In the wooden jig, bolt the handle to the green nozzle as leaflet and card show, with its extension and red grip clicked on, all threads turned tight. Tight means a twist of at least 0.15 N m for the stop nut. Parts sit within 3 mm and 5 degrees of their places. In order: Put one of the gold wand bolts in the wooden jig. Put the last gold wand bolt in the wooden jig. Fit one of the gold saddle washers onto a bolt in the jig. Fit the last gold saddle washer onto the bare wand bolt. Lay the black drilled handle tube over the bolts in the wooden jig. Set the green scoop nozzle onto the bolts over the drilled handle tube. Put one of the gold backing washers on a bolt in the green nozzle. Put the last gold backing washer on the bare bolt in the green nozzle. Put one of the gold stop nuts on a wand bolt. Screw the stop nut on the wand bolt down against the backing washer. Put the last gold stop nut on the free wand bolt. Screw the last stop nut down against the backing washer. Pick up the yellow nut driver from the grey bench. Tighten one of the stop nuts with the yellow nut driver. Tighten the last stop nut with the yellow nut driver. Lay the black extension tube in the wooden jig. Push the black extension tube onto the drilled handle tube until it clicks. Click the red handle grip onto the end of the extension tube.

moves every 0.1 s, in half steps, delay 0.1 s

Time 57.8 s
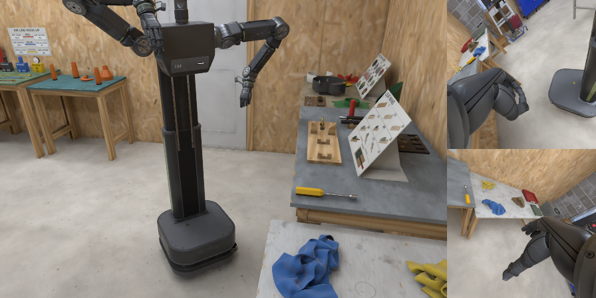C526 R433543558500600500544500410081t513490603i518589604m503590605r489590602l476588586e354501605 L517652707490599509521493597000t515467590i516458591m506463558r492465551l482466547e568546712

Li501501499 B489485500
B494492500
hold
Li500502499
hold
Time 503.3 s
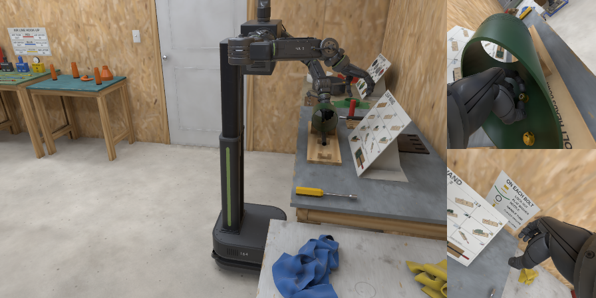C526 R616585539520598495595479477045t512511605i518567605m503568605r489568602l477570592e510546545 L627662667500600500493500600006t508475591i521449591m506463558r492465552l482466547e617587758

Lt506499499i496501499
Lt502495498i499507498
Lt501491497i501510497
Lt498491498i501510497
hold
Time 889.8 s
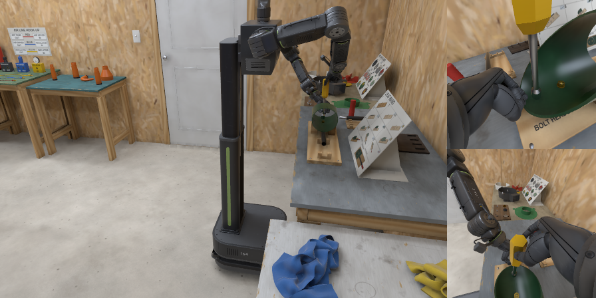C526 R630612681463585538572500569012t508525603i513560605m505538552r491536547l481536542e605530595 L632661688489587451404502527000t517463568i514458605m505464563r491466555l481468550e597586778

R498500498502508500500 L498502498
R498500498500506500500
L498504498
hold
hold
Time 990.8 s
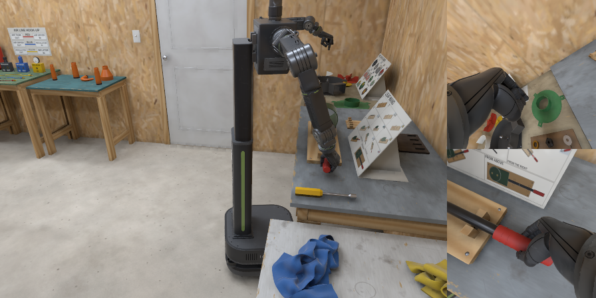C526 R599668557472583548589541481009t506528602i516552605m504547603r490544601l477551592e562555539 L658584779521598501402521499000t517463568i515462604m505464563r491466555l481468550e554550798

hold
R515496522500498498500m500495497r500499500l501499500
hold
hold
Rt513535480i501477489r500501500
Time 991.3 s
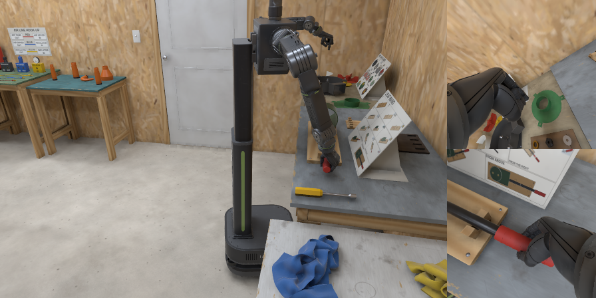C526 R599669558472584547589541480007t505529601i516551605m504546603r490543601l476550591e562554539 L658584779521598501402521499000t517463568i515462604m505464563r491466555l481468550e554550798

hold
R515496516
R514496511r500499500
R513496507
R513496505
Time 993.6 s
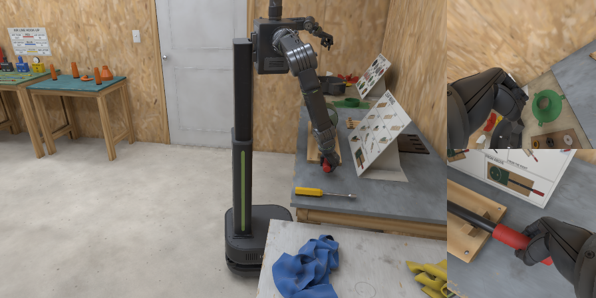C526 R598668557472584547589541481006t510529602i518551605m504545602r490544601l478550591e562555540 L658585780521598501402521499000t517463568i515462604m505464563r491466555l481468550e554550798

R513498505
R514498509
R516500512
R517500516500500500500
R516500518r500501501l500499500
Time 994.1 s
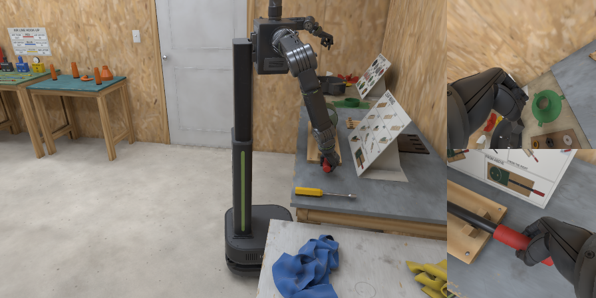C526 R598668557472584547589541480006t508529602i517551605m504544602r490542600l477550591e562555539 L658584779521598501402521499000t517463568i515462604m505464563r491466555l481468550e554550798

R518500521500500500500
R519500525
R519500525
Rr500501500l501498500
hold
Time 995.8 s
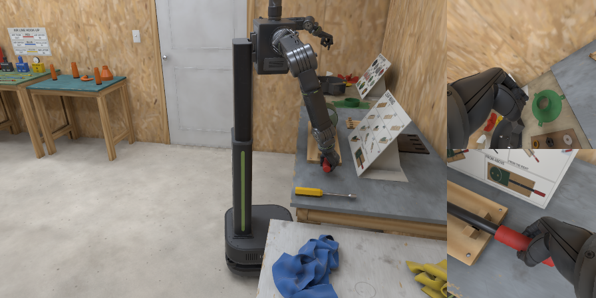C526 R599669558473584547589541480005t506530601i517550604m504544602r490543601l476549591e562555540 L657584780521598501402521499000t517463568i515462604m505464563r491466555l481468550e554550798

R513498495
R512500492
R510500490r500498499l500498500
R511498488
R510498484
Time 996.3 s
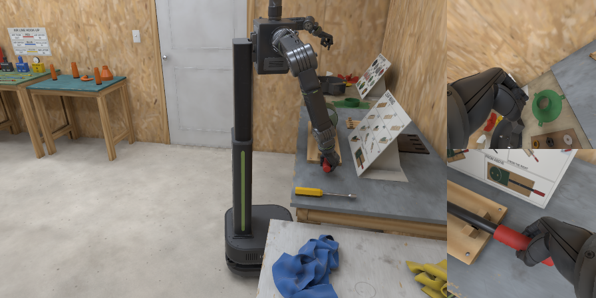C526 R598669558472584547589541480005t508529601i517550604m504544602r490543600l477549592e562555540 L658585780521598501402521499000t517463568i515462604m505464563r491466555l481468550e554550798

R510498482
hold
R510500484t509535480r500501501
hold
hold
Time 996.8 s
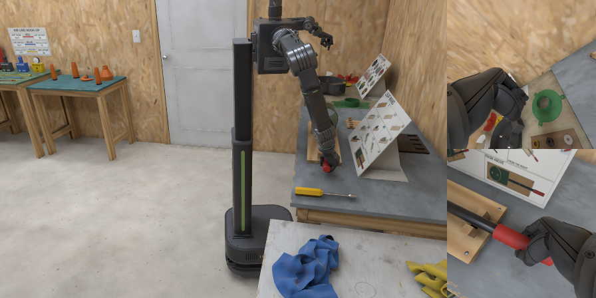C526 R598669557472584547589541481005t510529602i518550604m504544602r490543601l478549592e562555540 L658585781521598500402521499000t517463568i515462604m505464563r491466555l481468550e554550798

hold
R509500490r500502500
R508500494
R505500495r500501500
R504502499500502500500r501497499
hold
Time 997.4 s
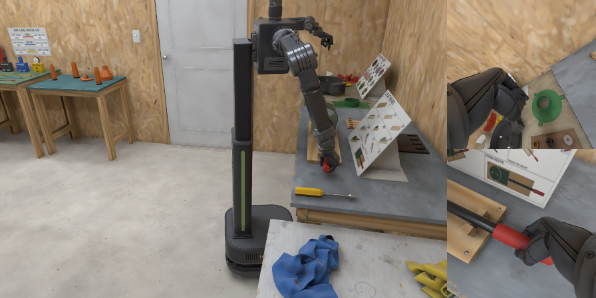C526 R598669557472584547589540481004t511530602i518550604m504544601r490545601l477549592e562555540 L658585780521598501402521499000t517463568i515462604m505464563r491466555l481468550e554550798

hold
Rl500497499
Rr499501500
hold
hold
R502500500500500500500
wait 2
R502500498
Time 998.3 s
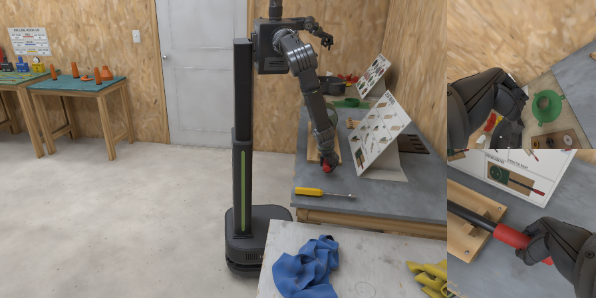C526 R598669557472584547589540481003t510531601i517550604m504543601r490543600l477549591e562555539 L658585780521598501402521499000t517463568i515462604m505464563r491466555l481468550e554550798

Rt505521491i499486495m500499500r500499500l500499500
Rt501504499i500497499m500499500r500499500l500499500
Rt500499500i500501500m500501500r500501500l500501500
Rt500499500m500502500r500503500l500501500
Rt500500499i500501500m500503500r500504500l500502500
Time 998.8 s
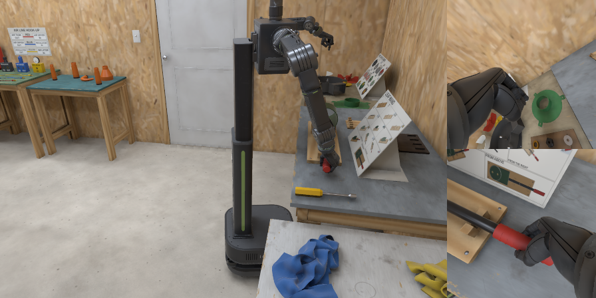C526 R598669557472584547589541481008t509528602i517552605m504544602r490543600l477549591e562555540 L658585780521598501402521499000t517463568i515462604m505464563r491466555l481468550e554550798

Rt501500500i500502500m500503500r500504500l500503500
Rt502493501i500508500m500511501r500512501l500508500
Rt503485502i500516500m500521502r500517502l499515501
Rt503477501i500522499m500528501r500521502l499517501
Rt502485501i500514500m500521501r500515501l500513500
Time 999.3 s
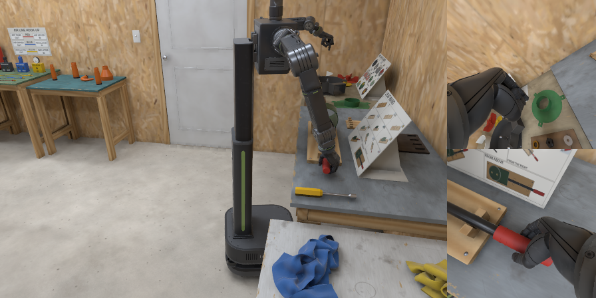C526 R599669557472584547589541480032t512517604i517564605m504561604r490558602l476562592e562555540 L659585780521598501402521499000t517463568i515462604m505464563r491466555l481468550e554550798

Rt501493500i500505500m500507501r500510500l501507499
Ri500498500m500498501r500505500l501505499
Ri500497501
hold
hold
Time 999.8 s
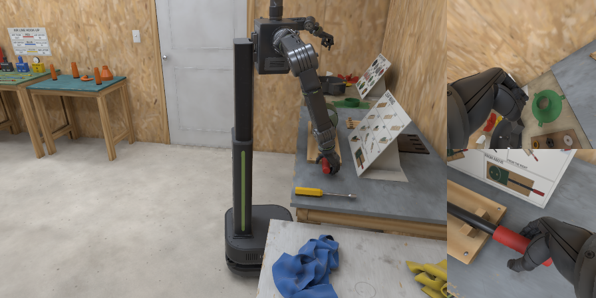C526 R598669557472584547589541480053t513506604i517572605m504572605r490572602l477574592e562555540 L659585780521598501402521499000t517463568i515462604m505464563r491466555l481468550e554550798

R510470484
R522440466
R524414456
R520406457
R513400470
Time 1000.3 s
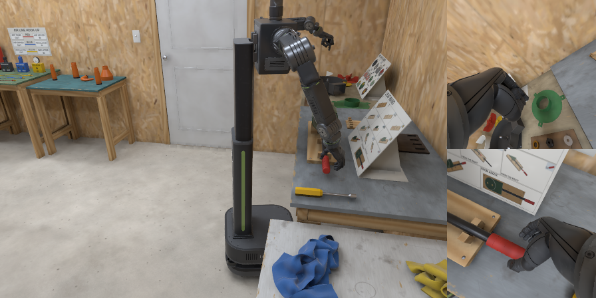C526 R602659552472584547589540480052t513506604i517571606m504572605r490572602l477574592e559550540 L659585780521598501402521499000t517463568i515462604m505464563r491466555l481468550e554550798

R505396479
R499392487
R496392491e473418520
R495392493e478412526
R497398495e487416528
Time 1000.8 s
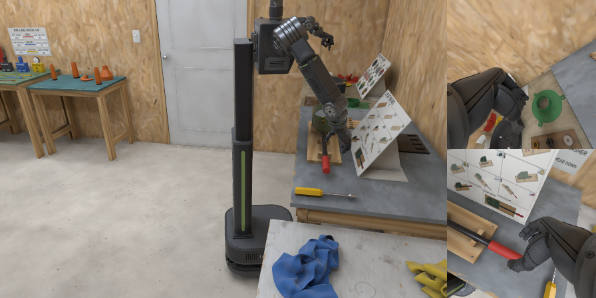C526 R603637547472584546589540480052t513506604i517571606m504572605r490572602l477574592e552534542 L658585780521598501402521499000t517463568i515462604m505464563r491466555l481468550e554550798

R498428498e493442521
R498462500
hold
hold
hold
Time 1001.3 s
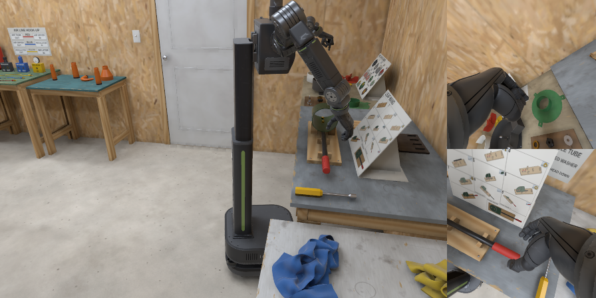C526 R603625547472584547589540480052t513506604i517571606m504572605r490572602l477574592e550522546 L659585780521598501402521499000t517463568i515462604m505464563r491466555l481468550e554550798

hold
hold
hold
hold
hold
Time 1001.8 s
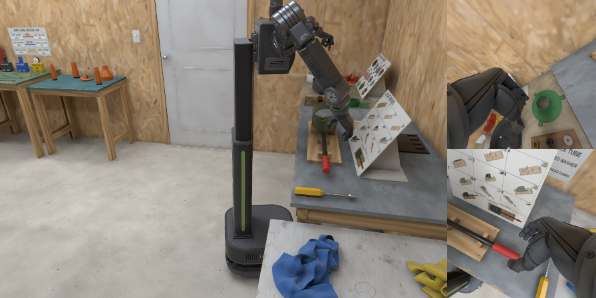C526 R603625547472584547589540480052t513506604i517571606m504572605r490572602l477574592e550522546 L659585780521598501402521499000t517463568i515462604m505464563r491466555l481468550e554550798

hold
hold
hold
hold
hold
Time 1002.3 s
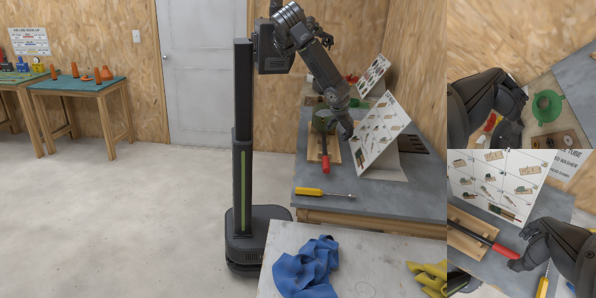C526 R603625547472584547589540480052t513506604i517571606m504572605r490572602l477574592e550522546 L659585780521598501402521499000t517463568i515462604m505464563r491466555l481468550e554550798

done
